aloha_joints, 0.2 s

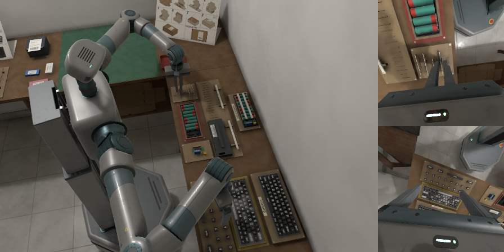R joints 44 100 -27 124 -74 100 -151, 356 -531 1050, 0 0 -100, 0 100 0, 128. L joints 82 54 -93 123 -99 84 -32, 496 262 844, 0 0 -100, -98 20 0, 14. Torso joints 666. Base. Camera 120 -959 2191, 20 57 -80, 93 -37 -4
[1.437, 0.937, -1.631, 2.142, -1.730, 1.470, -0.558, 0.11, 0.764, 1.745, -0.477, 2.160, -1.299, 1.741, -2.632, 1.00, 0.666, 0.000, 0.000, 0.000]

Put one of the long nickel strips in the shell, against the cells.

[1.423, 0.934, -1.637, 2.138, -1.746, 1.461, -0.558, 0.11, 0.764, 1.745, -0.477, 2.160, -1.299, 1.741, -2.632, 1.00, 0.666, 0.000, 0.000, 0.000]
